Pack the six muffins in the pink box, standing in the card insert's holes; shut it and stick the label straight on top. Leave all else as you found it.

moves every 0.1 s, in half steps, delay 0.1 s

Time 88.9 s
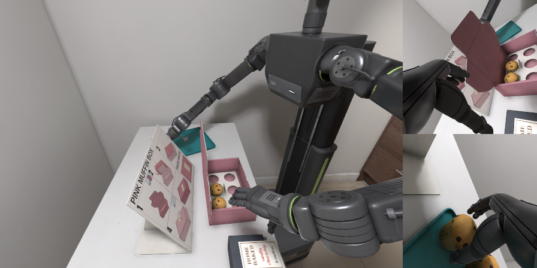C532 R441655450473595513417484447070t513498604i520581606m505580605r492534556l482533550e524587502 L529600317483597520562526426081t513510603i518411604m503410605r489410602l476412586e619548305

hold
hold
Rt500506500i500496500m500494500
Rt500512500i500490500m500489500
Rt500513500i500490500m500488500
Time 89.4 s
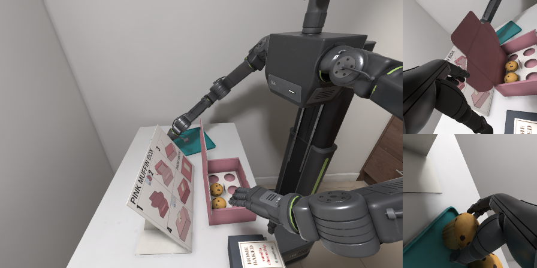C532 R441656450472595514417483447060t513503604i520576606m505575605r492534556l482533550e525587502 L529600317483597520562526426081t513510603i518411604m503410605r489410602l476412586e619548305

Rt500511500i500490500m500489500
Rt500501500i499502500m500499500
Rt500507500i499501500m500498499r500500499l500500499
Rt500509500i499500500r500500497l501500498
Ri500497500m500496500
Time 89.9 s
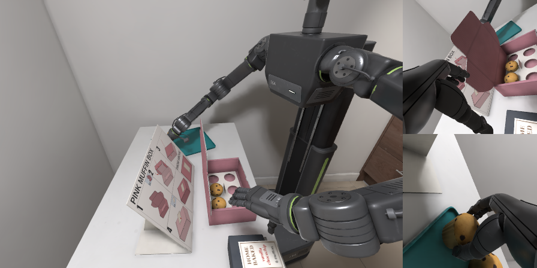C532 R441656450472595514417483447052t513508605i520573606m505572605r492534554l482533549e525587502 L529600317483597520562526426081t513510603i518411604m503410605r489410602l476412586e619548305

Rm500495500l501500498
Rr500500498l500500498
Rm500495499r500500498
Ri500497500m500495499r500500498l500500498
hold
Rt500507499m500495499r500501498l500501498
hold
